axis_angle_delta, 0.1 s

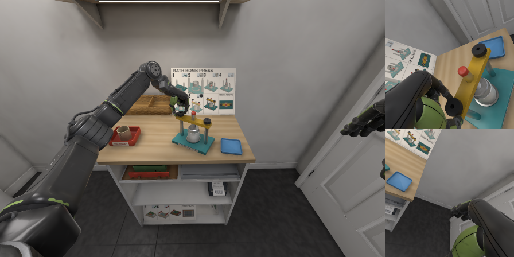R 390 -233 303, 0 0 -100, 100 0 0, 96, tips 15 -12 123, 21 106 124, 4 106 125, -13 107 122, -28 104 102. L 639 257 157, 0 0 -100, -69 73 0, 20, tips 17 -22 124, 15 -69 126, 7 -45 63, -10 -42 56, -22 -42 51. Camera 106 26 496, 76 24 -60, 30 -95 0

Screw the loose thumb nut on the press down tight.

right position: 0.0 0.0 0.0; rotation: 0.87 0.40 -0.28 0.1
left position: 0.0 0.0 0.0; rotation: 0.09 0.36 -0.93 0.2; gripper: 3.7; thumb: -0.2 1.2 0.0; index: 0.0 -1.4 -0.1; middle: 0.0 0.1 0.5; ring: 0.0 0.1 0.2; little: 0.0 0.2 0.2
